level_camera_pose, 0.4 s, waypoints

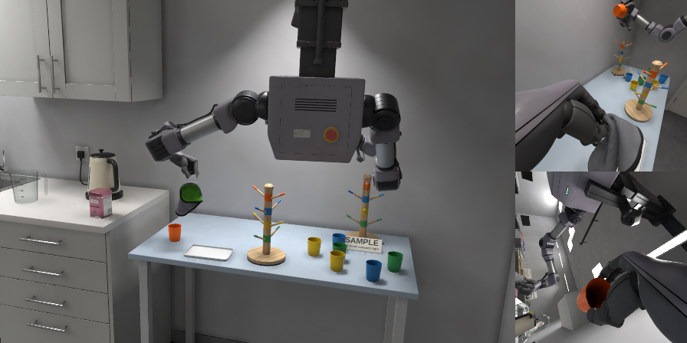R 299 279 1994, -95 12 30, -29 -75 -59, 50, tips 15 13 124, 23 78 125, 5 78 125, -12 43 56, -28 41 50. L -256 469 1894, 34 82 -45, -78 -2 -63, 0, tips 16 -33 125, 21 -50 126, 5 -45 125, -12 -43 56, -28 -40 51. Base. Camera 1568, 1 22 98, 100 -3 0
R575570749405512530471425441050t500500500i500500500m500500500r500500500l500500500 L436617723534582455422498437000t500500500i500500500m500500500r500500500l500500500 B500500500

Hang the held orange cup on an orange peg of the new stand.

R575570749405512530471425441035t503529494i499485497m500486496 L436617723534583455422498437000t501477492i499514494m500507495l500501500 B498381426
